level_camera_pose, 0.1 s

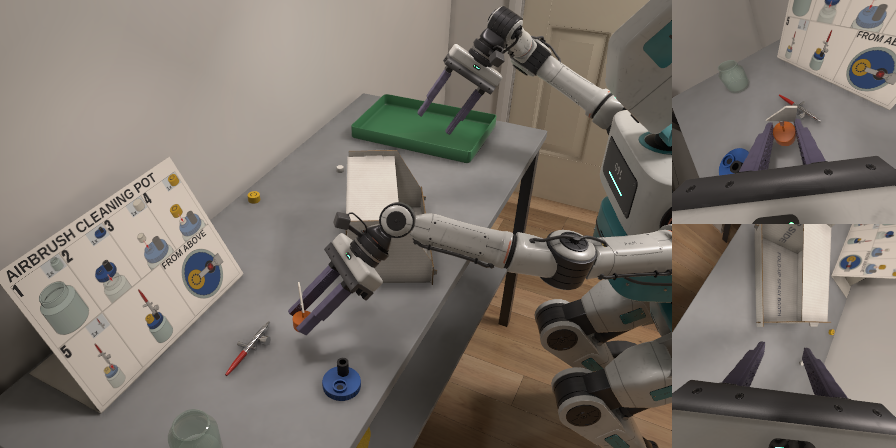R 211 703 1360, -56 82 -13, -83 -54 16, 70. L -98 840 846, -71 65 -29, -37 1 93, 38. Base. Camera 919, -2 59 81, 100 4 0
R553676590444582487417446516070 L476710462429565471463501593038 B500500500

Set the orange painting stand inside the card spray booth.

L482709464428565474466501594028
